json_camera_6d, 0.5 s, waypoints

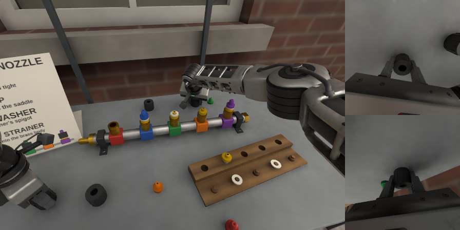R 106 -64 698, 18 33 93, -94 -22 26, 40. L -323 208 380, 0 76 65, 85 34 -40, 40. Base. Camera 1246, 0 -76 -65
{"right": {"position": [0.106, -0.064, 0.698], "rotation": [-0.287, 0.919, -0.271, -0.941, -0.218, 0.258], "gripper": 0.040}, "left": {"position": [-0.323, 0.208, 0.380], "rotation": [0.524, -0.553, 0.648, 0.852, 0.341, -0.398], "gripper": 0.040}, "base": [0.000, 0.000, 0.000]}

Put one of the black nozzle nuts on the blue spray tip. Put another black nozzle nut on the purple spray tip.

{"right": {"position": [0.120, -0.088, 0.653], "rotation": [-0.240, 0.929, -0.282, -0.960, -0.184, 0.209], "gripper": 0.034}, "left": {"position": [-0.282, 0.148, 0.379], "rotation": [0.269, -0.626, 0.732, 0.963, 0.176, -0.204], "gripper": 0.034}, "base": [0.000, 0.000, 0.000]}
